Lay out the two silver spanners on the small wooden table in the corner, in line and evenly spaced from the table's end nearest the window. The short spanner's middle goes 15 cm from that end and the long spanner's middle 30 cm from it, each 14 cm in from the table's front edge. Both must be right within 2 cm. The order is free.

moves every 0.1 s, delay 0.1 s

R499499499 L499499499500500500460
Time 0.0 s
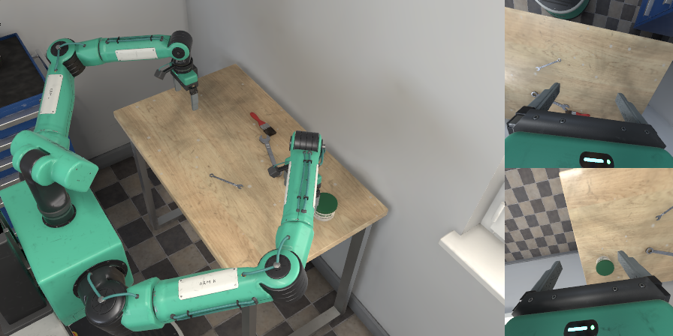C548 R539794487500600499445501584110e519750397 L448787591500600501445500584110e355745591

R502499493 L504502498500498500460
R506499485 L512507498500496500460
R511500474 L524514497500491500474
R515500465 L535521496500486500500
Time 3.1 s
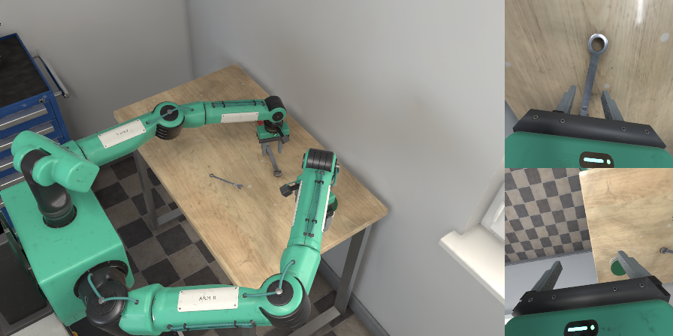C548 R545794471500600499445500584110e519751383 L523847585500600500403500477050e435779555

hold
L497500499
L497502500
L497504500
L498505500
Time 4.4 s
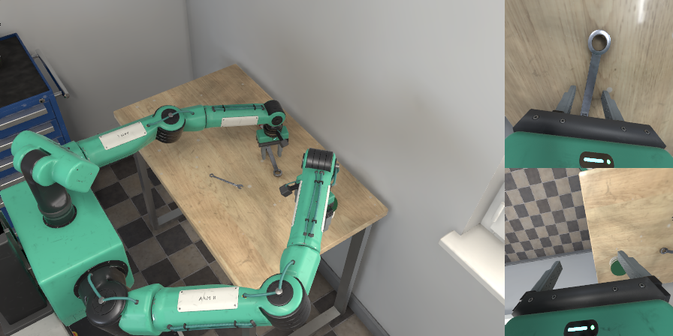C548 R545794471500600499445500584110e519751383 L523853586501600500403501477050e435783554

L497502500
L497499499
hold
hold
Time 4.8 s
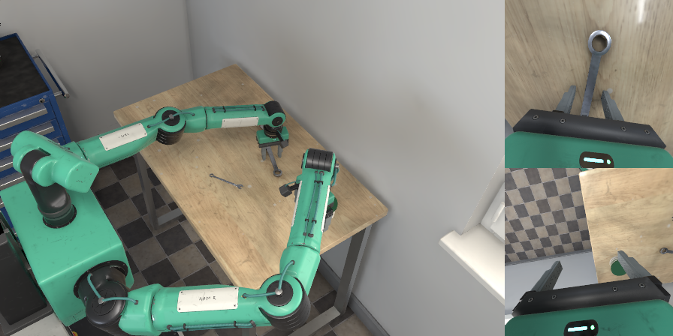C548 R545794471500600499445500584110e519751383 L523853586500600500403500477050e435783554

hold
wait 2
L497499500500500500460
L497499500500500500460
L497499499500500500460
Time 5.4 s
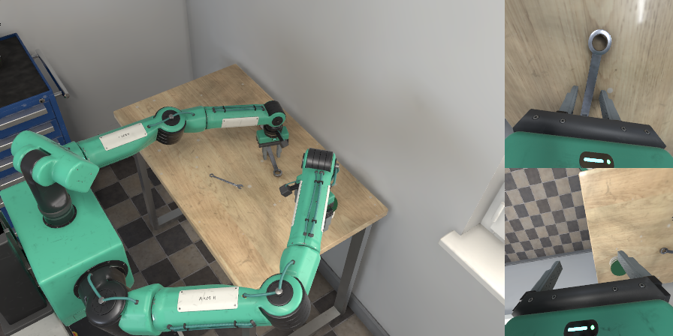C548 R545794471500600499445500584110e519751383 L523853586500600500403500477021e436784554

L497499499500500500479
hold
L497493499
L496483498
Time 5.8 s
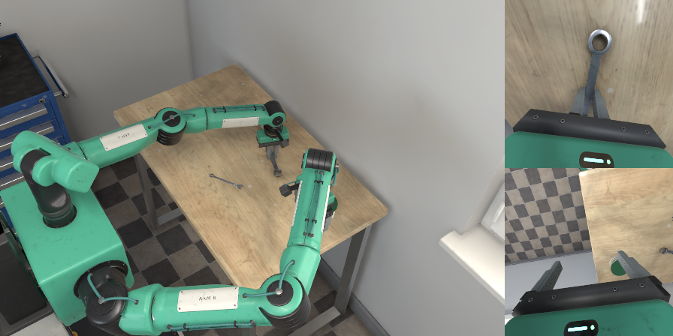C548 R545794471500600499445500584110e519751383 L523853586500600500403500477016e436783554

L493472492501503500500
L487466482500507500500
L480467472500512500500
L473477460499519500500e471472528
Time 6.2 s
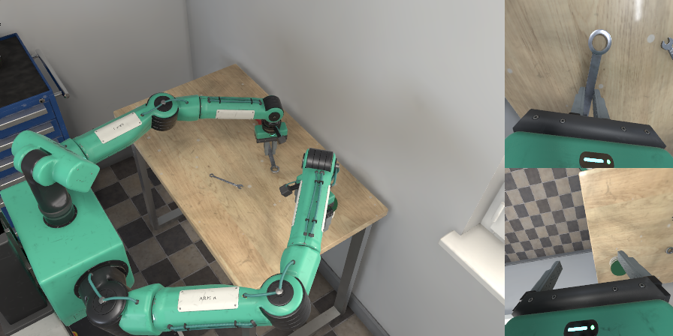C548 R545794471500600499445500584110e519751383 L519841580500600501401501486016e427772565

L468488449499526500500e472476524
L466495444499529501500e476484518
L465497443499530501500e482488513
L465498443499530501500e486490509
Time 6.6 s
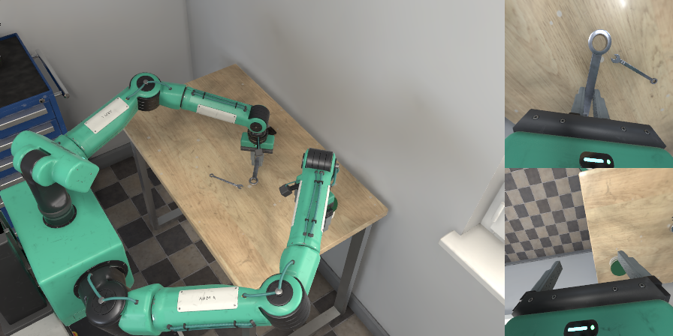C548 R545794471500600499445500584110e519751383 L506838558501600501403500526016e415762574

L465500443499530501500e490493506
L466500443499531501500e495496503
L466502445499530501500e498498501
L469509449500529500500e502502499
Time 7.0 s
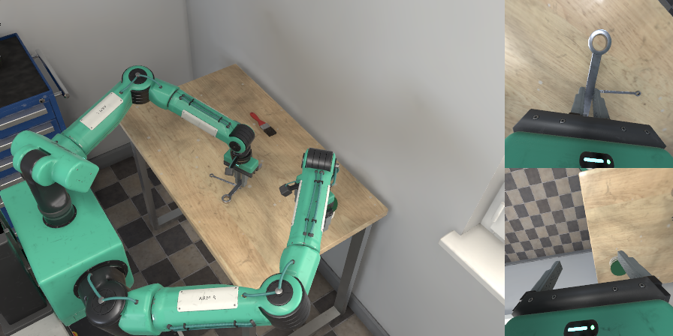C548 R545794471500600499445500584110e519751383 L491839535500600500423500564016e412759576

L475516458500526500500e506507497
L483524471499519500500e508513497
L490526485499511501500
L495521494
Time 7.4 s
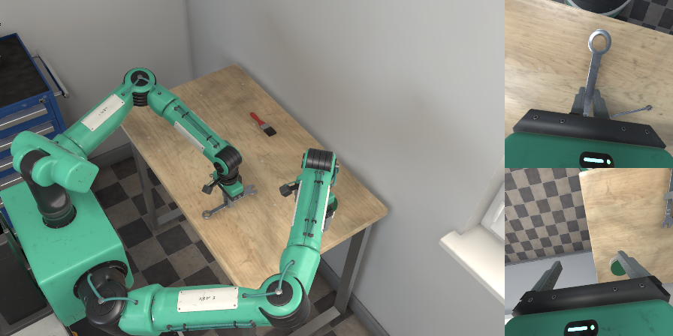C548 R545793471500600499445500584110e519751383 L484848522500600500444500583016e414763575

L497514498
hold
hold
hold
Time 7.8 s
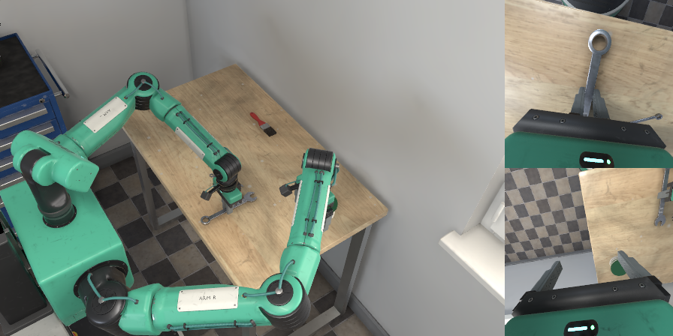C548 R545794471500600499445500584110e519751383 L484852522499600500445500583016e414765575

L499499500
hold
hold
hold
L498498500
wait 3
L500500500500501499500
L502501500
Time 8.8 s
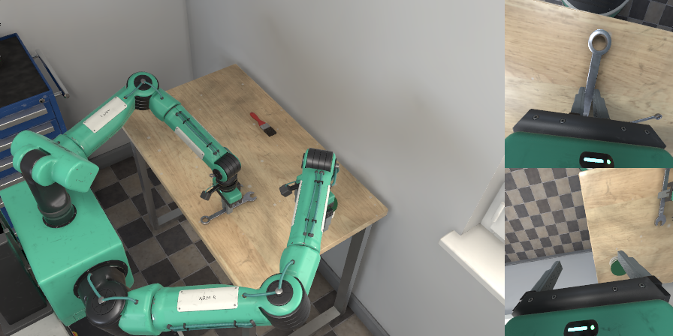C548 R545794471500600499445500584110e519751383 L483852522499600500445500583016e414765575

L501502500
L500502499
L499502500
L499502500
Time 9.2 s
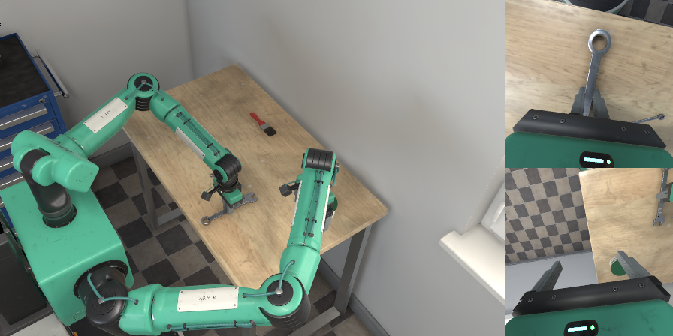C548 R545794471500600499445500584110e519751383 L484853522500600500446500584016e415766575

L499503500
L499499500
hold
hold
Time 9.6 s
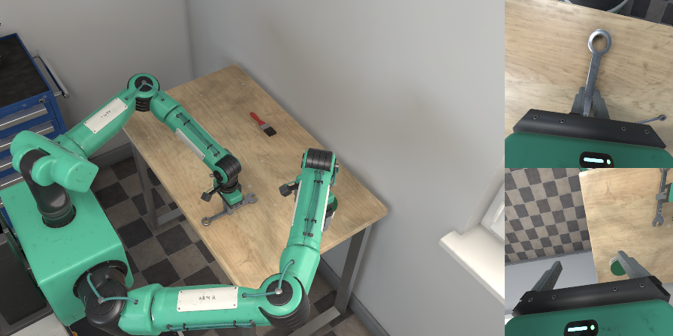C548 R545794471500600499445500584110e519751383 L484854522500600500446500584016e415767575

hold
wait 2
L499499500500500500524
hold
hold
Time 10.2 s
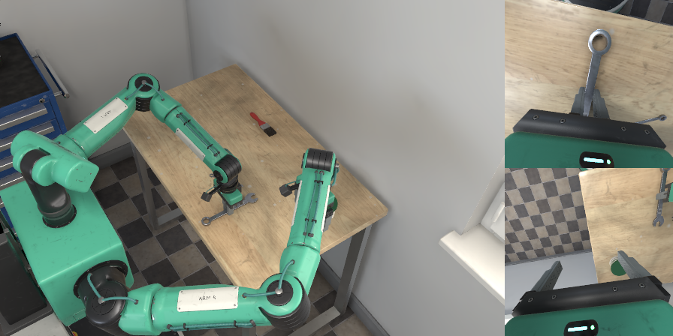C548 R545794471500600499445500584110e519751383 L484854522500600500446500584037e415767575

hold
hold
L499494500
L499487500
L498477506500504499500
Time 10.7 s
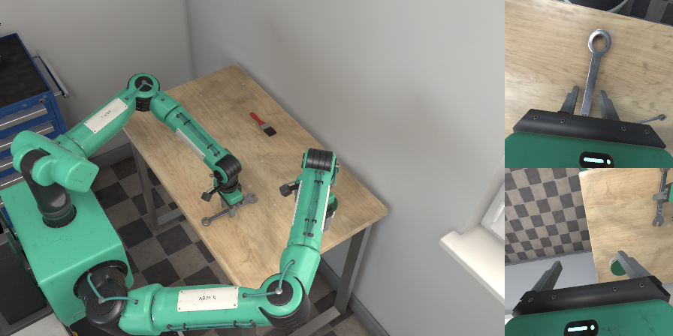C548 R545794471500600499445500584110e519751383 L484852522500600500446500584040e414766575

L497470513500508499500
L495472527500518500500
L494480539500528500500e477494514
L493490547500534500500e475499515
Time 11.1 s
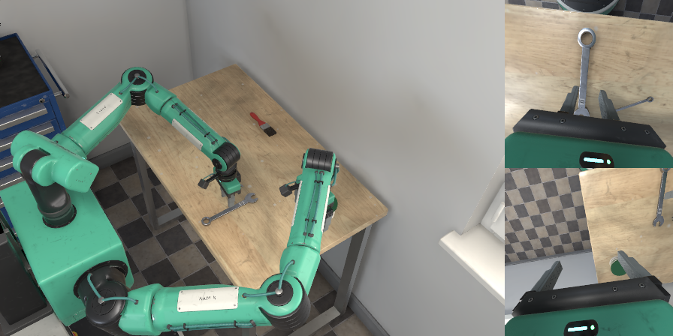C548 R545794471500600500445500584110e519751383 L483842530501600500462500593040e406761580

L493497548500537500500e477506514
L494505542500537500500e482510511
L495509536500537500500e485510509
L496513525500532500500
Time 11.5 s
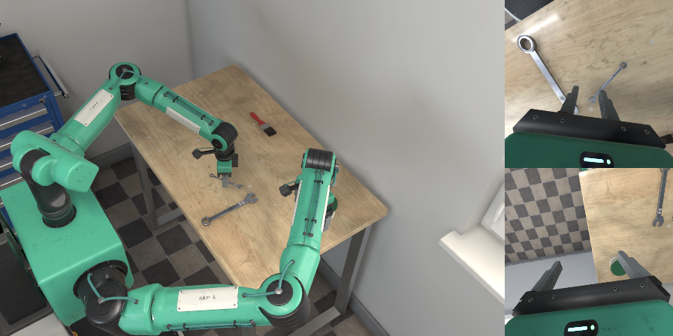C548 R545794471500600499445500584110e519752383 L481842548501600500514500599040e397764586

L497516515501526500500
L498515507501516500500
L499510502
L499505500500501500500
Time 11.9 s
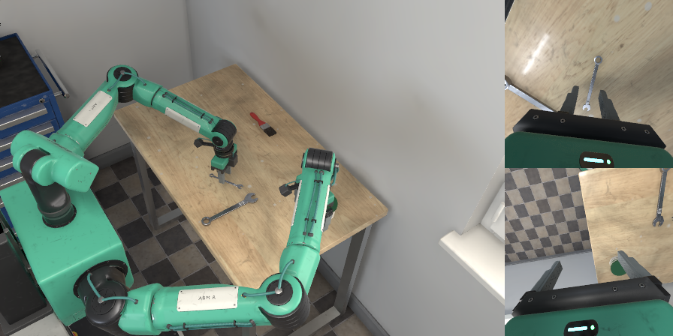C548 R545794471500600499445500584110e519751383 L480848555500600500544500590040e396768587

hold
hold
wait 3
L500499499
hold
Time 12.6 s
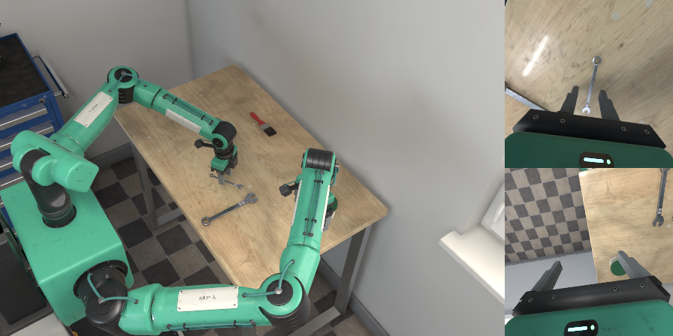C548 R545794471500600499445500584110e519751383 L480849555500600500544500590040e396768587

hold
L499499499
hold
L499500500
L499502501
L500504501
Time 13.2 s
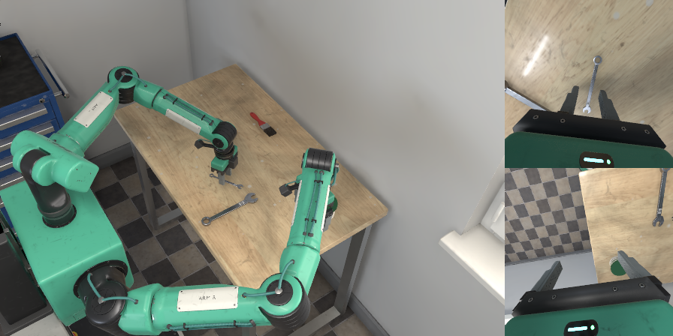C548 R545794471500600499445500584110e519751383 L481849554500600500544500590040e397769586

L500504501
L500505501500501500500
L500505501
L499505500
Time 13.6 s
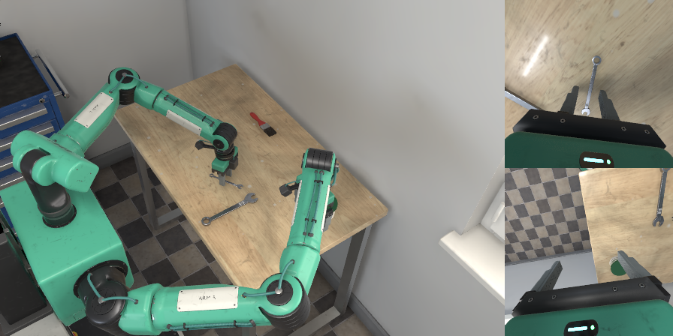C548 R545794471500600499445500584110e519751383 L481851555500600500545500589040e397770586

L499504500
L499503500
L499502500
L499502500
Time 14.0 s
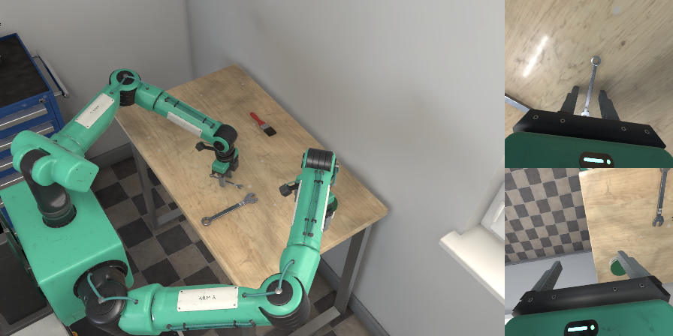C548 R545794471500600499445500584110e519751383 L481853555500600500545500589040e397771586

L499503500
L499499500
hold
hold
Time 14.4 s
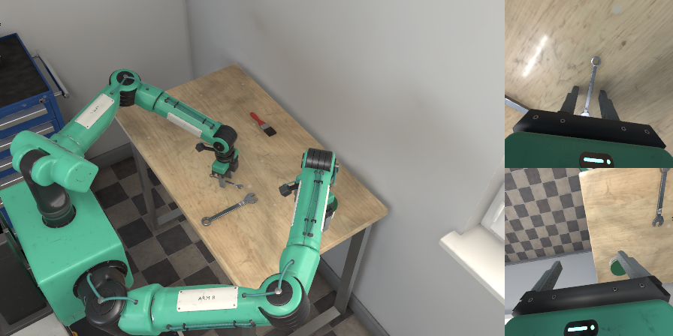C548 R545794471500600499445500584110e519751383 L481854555500600500545500589040e397771586

L499499499
hold
hold
L499499499500500500460
hold
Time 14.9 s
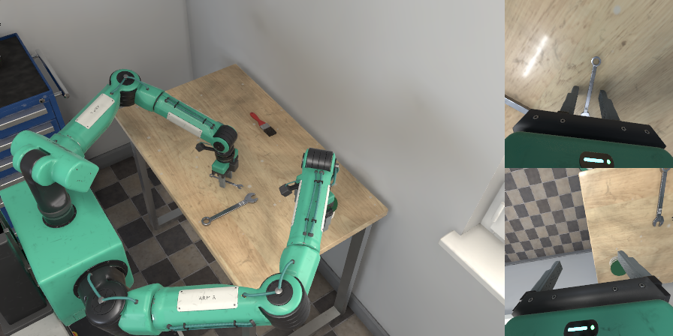C548 R545794471500600499445500584110e519751383 L481854555500600500545500589028e397771586

hold
hold
hold
L499493500
L499485500
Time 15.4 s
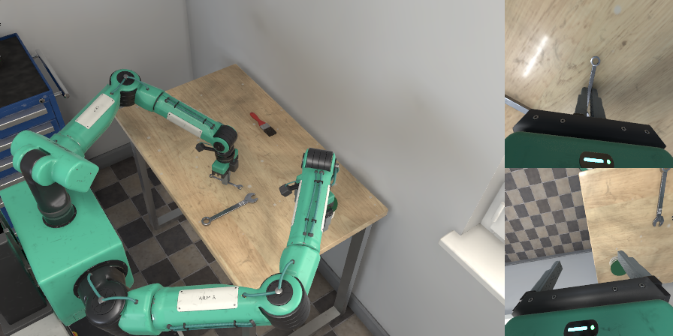C548 R545794471500600499445500584110e519751383 L481853555500600500545500589007e397771586

L503473492500497499500
L507465481500493500500
L513468467500487500500e522483487
L518479454500481500500
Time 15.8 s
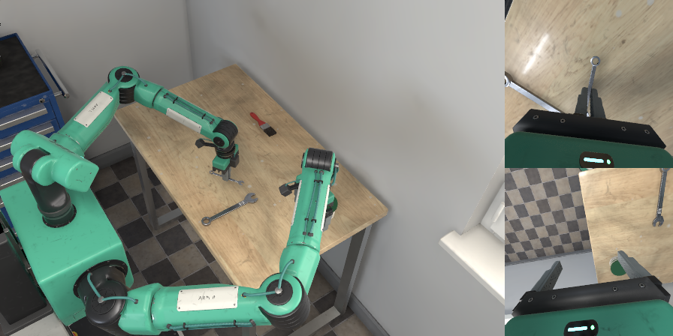C548 R545793471500600499445501584110e519751383 L483842550500600500539500592007e400765584

L522490446500477500500
L523496443500474501500e542497472
L523498443500474500500e542498469
L522499443500474499500e540499467
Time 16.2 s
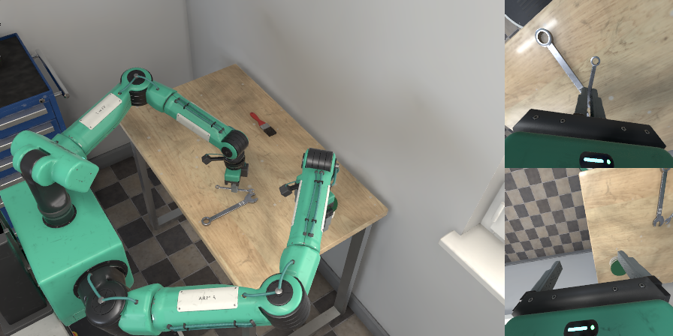C548 R545794471500600499445500584110e519751383 L492838528500600500505500600007e417762573

L522499443500474499500e538500465
L522500444500474500500e537500462
L521506448500475500500
L518514455500476500500
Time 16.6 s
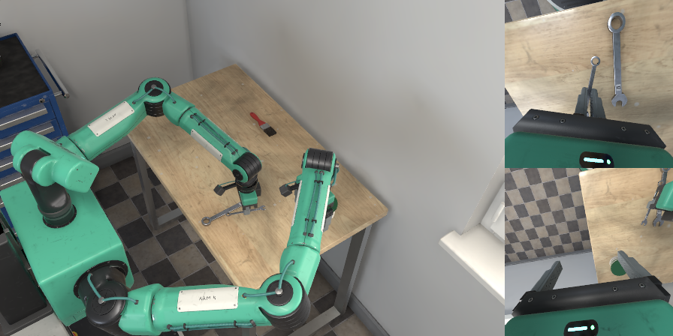C548 R545794471500600499445500584110e519751383 L502839504500600500468500595007e432762557

L512521468499480499500
L507525481499487499500
L502523492500493499500
L500516498e504509495
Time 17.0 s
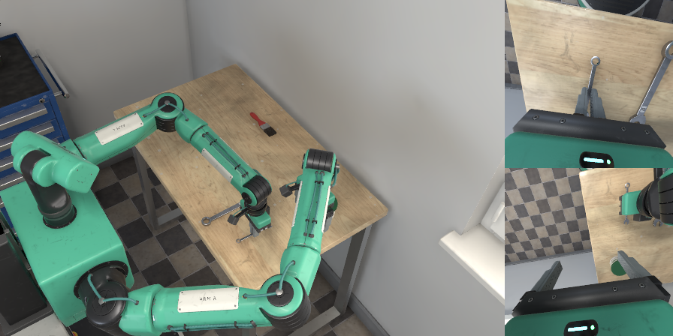C548 R545794471500600499445500584110e519751383 L507848492500600500446500584007e438769549

L498509499e502503497
L498503500
hold
hold
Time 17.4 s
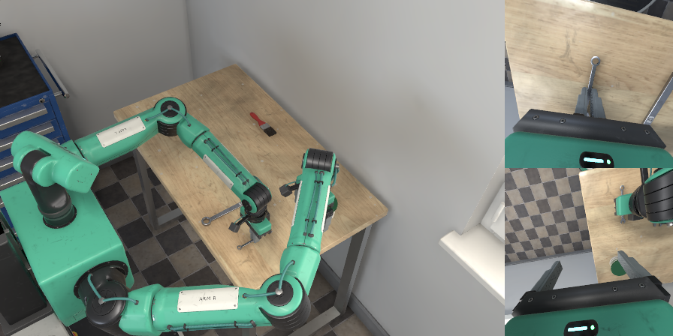C548 R545794471500600499445500584110e519752383 L507852491500600500445500584007e439769549

hold
hold
L499499501
L498499502
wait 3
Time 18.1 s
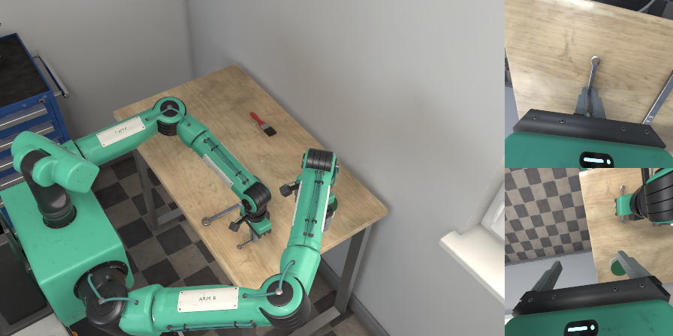C548 R545794471500600499445500584110e519752383 L507852492500600500445500584007e439769549

hold
L499501499
L499502499
L499503499
L499502500
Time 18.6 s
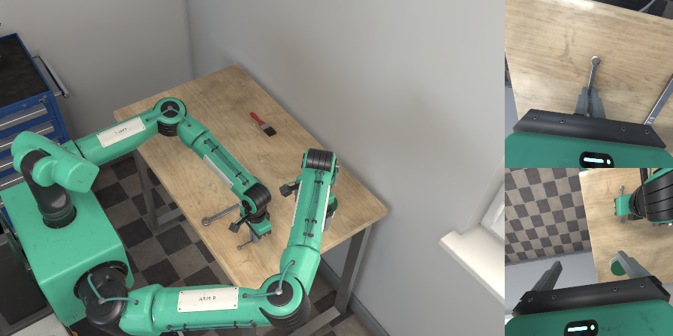C548 R545794471500600499445500584110e519752383 L507853491500600500445500584007e439770549

L499502500
L499502501
L499503500
L499499500
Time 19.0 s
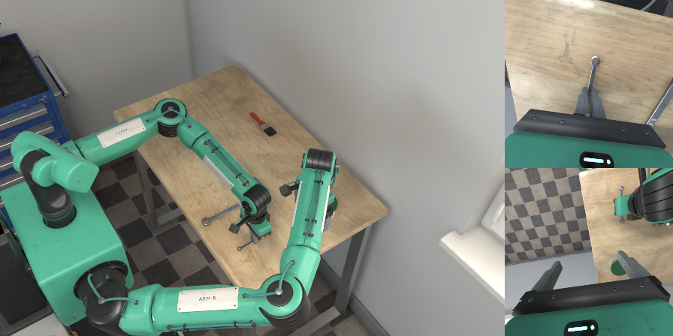C548 R545793471500600500445500584110e519752383 L507854491500600500445500584007e439770549

hold
hold
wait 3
L498499501500500500540
L498499501499500500540
